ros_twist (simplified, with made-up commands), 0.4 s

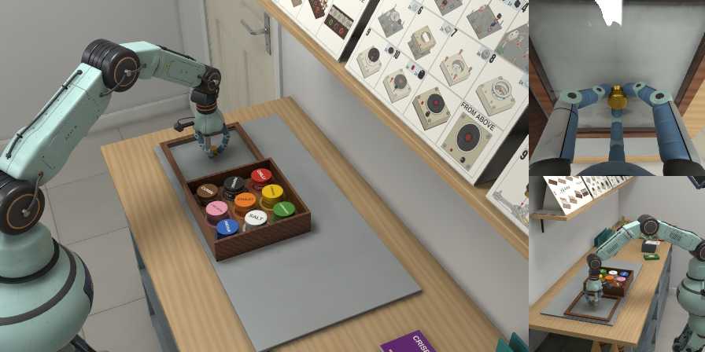R 543 321 902, 1 2 -100, 49 87 2, 24, tips 0 -18 146, 16 9 147, -20 11 147. Base. Camera 123 -1206 2052, 28 73 -62, 92 -39 -5

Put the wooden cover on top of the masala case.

twist: {linear: {x: 0.000, y: 0.000, z: 0.000}, angular: {x: 0.00, y: 0.00, z: 0.00}}
gripper: {position: 0.000}
thumb: {thumb_x: 0.000, thumb_y: 0.036, thumb_z: -0.015}
index: {index_x: -0.037, index_y: -0.021, index_z: -0.024}
middle: {middle_x: 0.044, middle_y: -0.026, middle_z: -0.024}
cmd_vel: {linear: {x: 0.000, y: 0.000}, angular: {z: 0.000}}
